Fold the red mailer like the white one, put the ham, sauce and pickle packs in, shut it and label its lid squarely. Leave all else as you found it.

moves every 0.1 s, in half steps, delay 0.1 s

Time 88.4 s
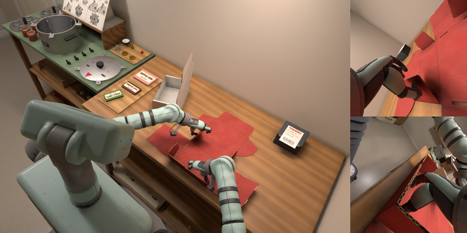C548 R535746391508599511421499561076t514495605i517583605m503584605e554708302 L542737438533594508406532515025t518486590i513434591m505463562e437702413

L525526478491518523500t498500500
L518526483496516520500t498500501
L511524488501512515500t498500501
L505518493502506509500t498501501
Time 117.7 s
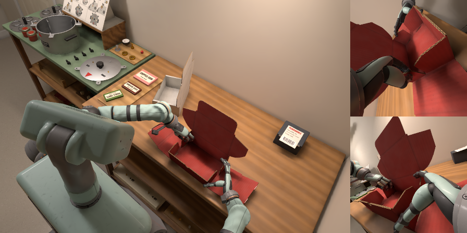C548 R547734386423526559556482581080t503481599i520610590m512613589e530725280 L518737430509597521407501536006t514455598i517447603m503427605e421694423

Rt500501500
hold
Rm496501500
hold
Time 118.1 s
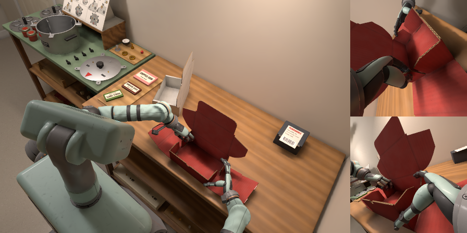C548 R547734386423526559556483581080t503482599i520610590m512613589e530725280 L518737430509597521407501536006t514455598i517447603m503427605e421694423

R500502502
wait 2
Rt497508503
hold
Rt498507503
Rt500503501
Rt501501500m496501500
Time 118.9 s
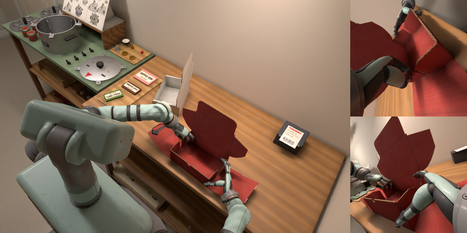C548 R547734386423526559556483581080t501487601i520610590m512613589e530725280 L518737430509597521407501536006t514455598i517447603m503427605e421694423

hold
Rt501501501
hold
hold
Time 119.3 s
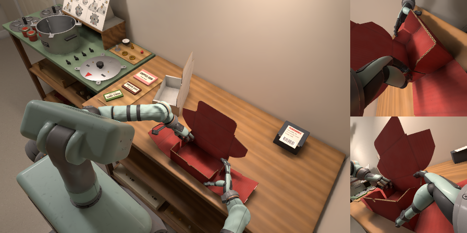C548 R547734386423526559556483581080t502486600i520610589m512614589e530725280 L518737430509597521407501536006t514455598i517447603m503427605e421694423

hold
R500504502 Lt503489493i500512496
R500506502 Lt500501500i500501500
Li500499500m500499500
L500498500t500501500i500499500m500498500
